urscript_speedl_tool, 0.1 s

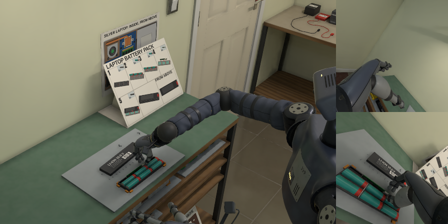R -24 1071 1271, 7 99 9, -79 0 61, 11, tips 15 35 123, 24 62 125, 6 62 125, -10 42 59, -22 40 53. L 15 799 754, -58 17 80, 81 23 54, 96, tips 15 12 123, 21 -106 124, 4 -106 125, -13 -107 122, -28 -104 102. Camera 1113, 4 55 83, 100 -7 0

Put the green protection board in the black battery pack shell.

speedl(in_tool([-0.004, -0.004, -0.021, 0.00, 0.00, 0.00]), a=5) # right
rq_move(208) # right
set_thumb([0.000, 0.000, 0.000]) # right
set_index([0.000, 0.000, 0.000]) # right
set_middle([0.000, 0.000, 0.000]) # right
set_ring([0.000, 0.000, 0.000]) # right
set_little([-0.001, 0.001, -0.011]) # right
speedl(in_tool([0.000, 0.000, 0.000, 0.00, 0.00, 0.00]), a=5) # left
rq_move(0) # left
set_thumb([0.000, 0.000, 0.000]) # left
set_index([0.000, 0.000, 0.000]) # left
set_middle([0.000, 0.000, 0.000]) # left
set_ring([0.000, 0.000, 0.000]) # left
set_little([0.000, 0.000, 0.000]) # left
